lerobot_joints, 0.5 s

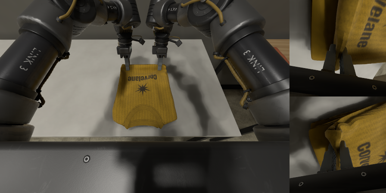R joints 103 -11 -143 50 -65 64 58, 577 -84 92, -37 0 -93, -93 0 37, 9. L joints 104 -8 -142 52 -65 61 -122, 576 95 92, -37 -1 -93, -93 0 37, 10. Torso joints 683. Base. Head 0 60. Camera 116 0 562, 50 0 -87, 0 -100 0
{"right_j1.pos": 103.1, "right_j2.pos": -10.6, "right_j3.pos": -143.4, "right_j4.pos": 49.8, "right_j5.pos": -64.7, "right_j6.pos": 63.6, "right_j7.pos": 58.1, "right_grip.pos": 9, "left_j1.pos": 103.5, "left_j2.pos": -8.5, "left_j3.pos": -141.6, "left_j4.pos": 52.1, "left_j5.pos": -65.3, "left_j6.pos": 61.2, "left_j7.pos": -122.3, "left_grip.pos": 9, "t1.pos": 683.1, "forward.pos": 0.0, "left.pos": 0.0, "turn_left.pos": 0.0, "pan.pos": 0.0, "tilt.pos": 60.1}

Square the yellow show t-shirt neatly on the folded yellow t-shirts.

{"right_j1.pos": 102.8, "right_j2.pos": -10.7, "right_j3.pos": -143.3, "right_j4.pos": 48.5, "right_j5.pos": -64.0, "right_j6.pos": 62.0, "right_j7.pos": 58.3, "right_grip.pos": 4, "left_j1.pos": 103.4, "left_j2.pos": -8.4, "left_j3.pos": -141.3, "left_j4.pos": 51.2, "left_j5.pos": -64.5, "left_j6.pos": 59.2, "left_j7.pos": -121.9, "left_grip.pos": 5, "t1.pos": 683.2, "forward.pos": 0.1, "left.pos": 0.0, "turn_left.pos": 0.0, "pan.pos": -0.1, "tilt.pos": 60.1}
